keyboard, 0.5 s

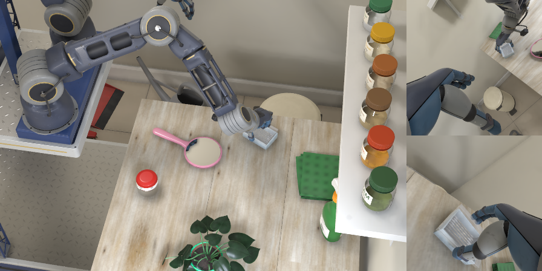R 153 1616 1254, 14 99 5, 61 -13 78, 60, tips 13 3 105, 19 76 106, 5 76 105, -9 36 46. L -100 1350 1476, 0 100 0, -99 0 17, 81, tips 13 10 103, 18 -89 104, 3 -89 105, -11 -90 102. Camera 1654, -1 80 61, 100 1 0

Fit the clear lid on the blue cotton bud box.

R> d5 f3 w1 k1 j3 x15
